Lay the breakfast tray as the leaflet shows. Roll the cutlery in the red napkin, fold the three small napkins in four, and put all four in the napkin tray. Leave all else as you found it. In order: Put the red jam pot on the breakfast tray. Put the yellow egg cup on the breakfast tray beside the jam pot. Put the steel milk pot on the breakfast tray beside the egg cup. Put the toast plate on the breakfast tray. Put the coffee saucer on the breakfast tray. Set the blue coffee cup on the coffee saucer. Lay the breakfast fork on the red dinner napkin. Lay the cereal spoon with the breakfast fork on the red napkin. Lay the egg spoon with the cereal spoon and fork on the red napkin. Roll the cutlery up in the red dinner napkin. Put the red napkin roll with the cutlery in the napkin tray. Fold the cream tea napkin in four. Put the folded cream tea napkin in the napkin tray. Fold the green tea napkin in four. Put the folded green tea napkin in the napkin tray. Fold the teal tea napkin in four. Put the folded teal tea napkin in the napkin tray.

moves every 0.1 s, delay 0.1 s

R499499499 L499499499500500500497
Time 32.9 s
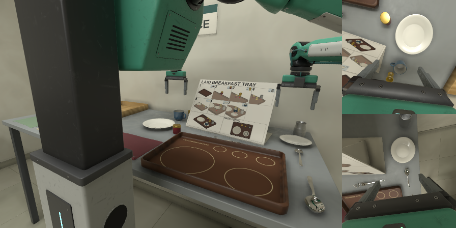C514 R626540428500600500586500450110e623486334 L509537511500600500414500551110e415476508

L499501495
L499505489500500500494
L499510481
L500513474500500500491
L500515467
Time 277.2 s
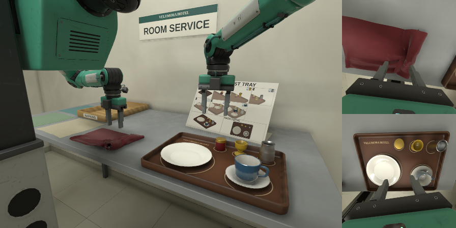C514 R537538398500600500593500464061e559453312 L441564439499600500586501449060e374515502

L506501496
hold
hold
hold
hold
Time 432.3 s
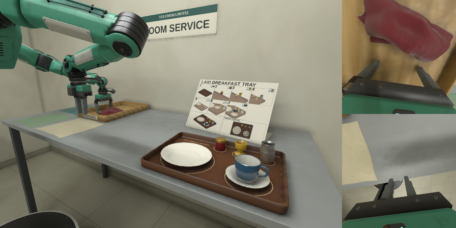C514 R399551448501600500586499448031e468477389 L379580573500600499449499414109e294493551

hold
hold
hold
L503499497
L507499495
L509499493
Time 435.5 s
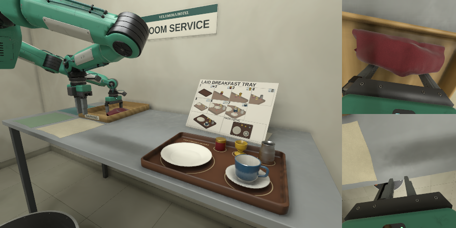C514 R399551448501600500586499448031e468477389 L403581559500600499449499414109e317494539

L506498495
L505498495
L503499497
L500499499
hold
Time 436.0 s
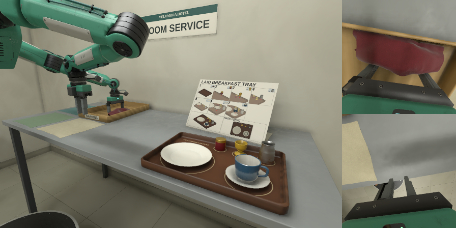C514 R399551448501600500586499448031e468477389 L406581557500600499449499414109e320494537

hold
hold
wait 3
L500499498
L502499498
L503499497
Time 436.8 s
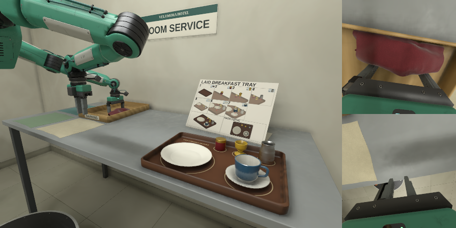C514 R399551448501600500586499448031e468477389 L406581556500600499449499414109e320494537

L502499497
hold
hold
hold
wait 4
L494496502
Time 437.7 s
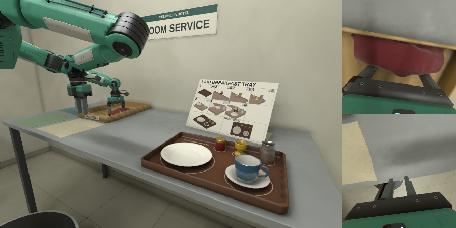C514 R399551448501600500586499448031e468477389 L407581556500600499449500414109e321494536

L489494505500500500497
L486492506500499500500
L487489505500498500490
L487481503500495500490
L487473502500491500485
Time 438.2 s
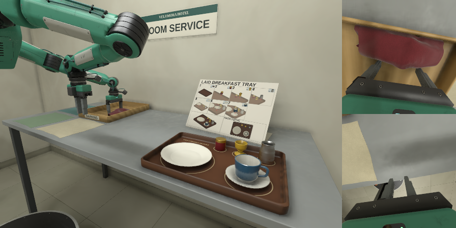C514 R399551448501600500586499448031e468477389 L402577558500600500451500413096e314491542

L486468502500489500500
L485467501500489500492
L486470501500491500500
L487475501500492500495
L490480500500494500500
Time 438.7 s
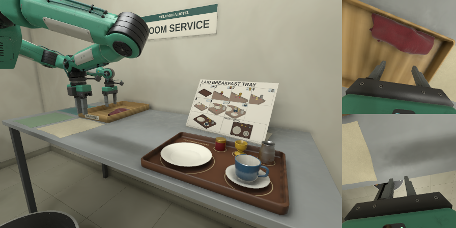C514 R399551448501600500586499448031e468477389 L395561559500600500468500405070e304485551

L493485500499495500500
L496493500
L498497500
hold
hold
R491499503 L495499497500497500500
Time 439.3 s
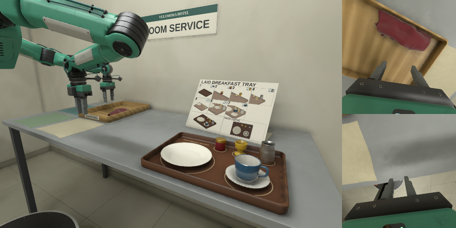C514 R399551448501600500586499448031e468477389 L393557560500600499473499404070e302483552

R483500508 L490500496500493500495
R474501513 L484500495500490500500
R468501516 L480500494500487500492
R461501519 L478500491500484500500
R458502521 L477500490500482500496
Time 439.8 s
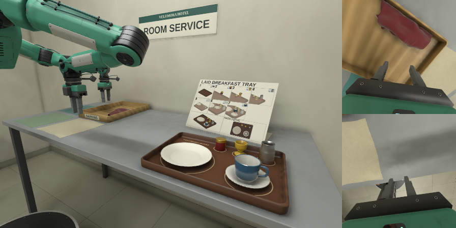C514 R388551454501600500586499448031e465488408 L387557557500600500489500401060e294484555

R455502522 L476500490500482500500
R455502522500500500503 L475499491500482501496
R455502522 L475500490500482501500
R456502523 L476500490500482500496
R456501523 L476500490500482500500
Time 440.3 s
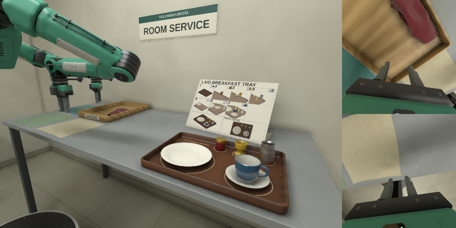C514 R365553466501600499586499448034e450502437 L375558553500600500522500402048e282486557

R455501523 L475499490500482500496
R456502522 L476500490500482500500
R457503521 L476501490500482500495
R457505520 L477503489500482500500
R459508520 L477505488500482500500
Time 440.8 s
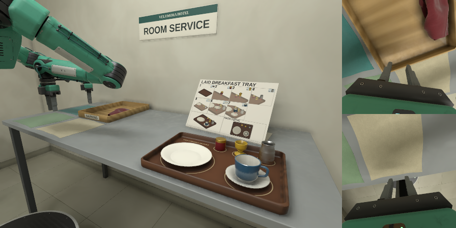C514 R342554478501600499586499448034e430509458 L362558548501600500553500415039e269489557

R461514518 L476510486499482501500
R464519516 L477513486500483501496
R468522514 L479516485500484500500
R472522511e474512506 L481516485500485500500
R478519508e478511503 L483515487500487500500
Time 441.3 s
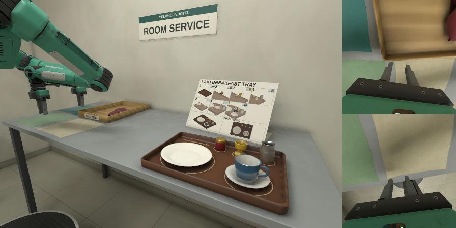C514 R323563488501600499586499448034e412515466 L350565542501600500576499436035e258494555

R482516506 L487512489500490500500
R486512505 L491509492500492500500
R491509503 L493507494500494501500
R495504501
L499500498
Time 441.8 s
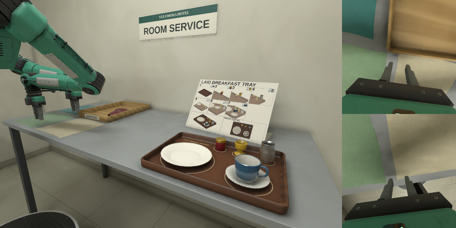C514 R315570491501600499586499448034e405517468 L344570538500600500586500449035e254497553

hold
hold
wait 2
R502499498 L502499498
R503499498
hold
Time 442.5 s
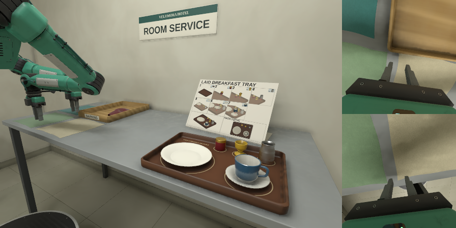C514 R315570491501600500586499448034e406517468 L344570537500600500586500448035e255498553

hold
hold
R500508497 L501508498
R500516496 L503516497
R500520496 L503521496
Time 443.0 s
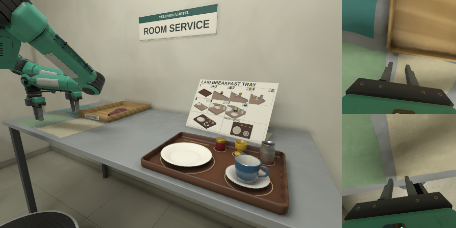C514 R316573491501600500586499448034e405518467 L345573537500600500586500448035e256499552

R500518497501499501500 L503519497
R500515497 L502516498
R500511498 L502511498
R500509499 L501509498
R500508499 L500507499
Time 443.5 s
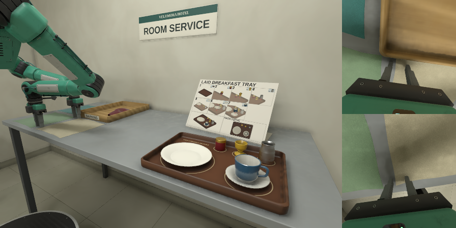C514 R315581490500600500586500449034e405520465 L346582536500600500586500448035e257503550

L500504499
hold
hold
R501502498500500500495 L500501499500500500493
R501502498500500500489e501504496 L501501499500500500487
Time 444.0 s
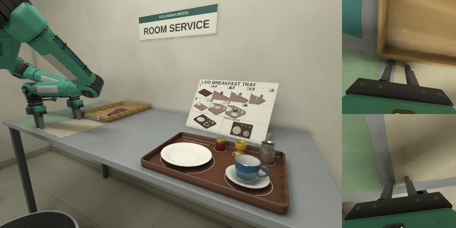C514 R315582490500600500586500449034e405520465 L346583536500600500586500448035e257503550

R501502498
R501502498500501501493 L500501499500499500493
L501501498
R501502498500500500495 L501501498500500501495
R502502498
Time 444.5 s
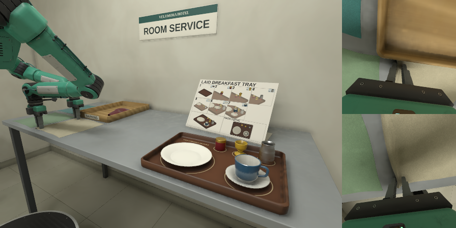C514 R316582490500600500586500449011e405521464 L347583536501600500586499449010e258504550

R502502498500500500497 L501501499500500500497
hold
R502502498501500500495 L501502498500500500495
hold
R502503497500500500500 L501502498
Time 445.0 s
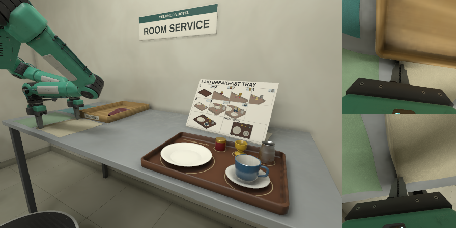C514 R316582490500600500586500449002e406521464 L347583536501600500586499449002e258504550

hold
hold
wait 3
R504495497500500501500 L503494497501500501500
R507487495501500502500 L506486496501500502500
R508479494502500503500 L509478495501500502500
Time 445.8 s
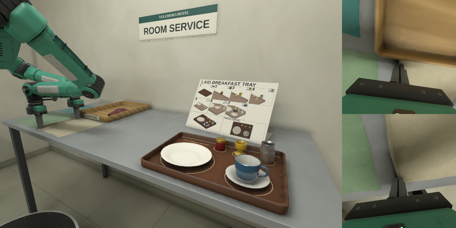C514 R318580489499600501586501449002e408520463 L348581535499600500586501449002e260503550

R509476493 L509476493502500503500
R510477492501500502500 L510476492502500503500
R512478492502500503500 L512478492502500503500
R514480491502500503500 L515479491502500503500
R516481490502500503500 L516481490502500504500
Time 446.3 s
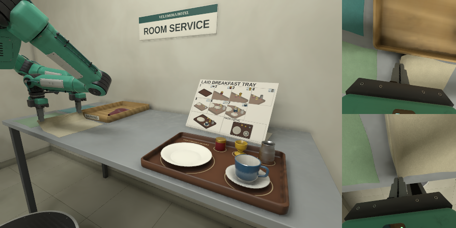C514 R323569485494600504586507449002e418516461 L354569532495600503586506449002e268500552

R517484489501500503500e523495486 L517483489502500504500
R518485488502500504500 L518485489502500503500
R518488487502500504500 L519487488502500503500
R519490487502500503500 L519489488502500504500
R520492487502500503500 L520491487503500504500
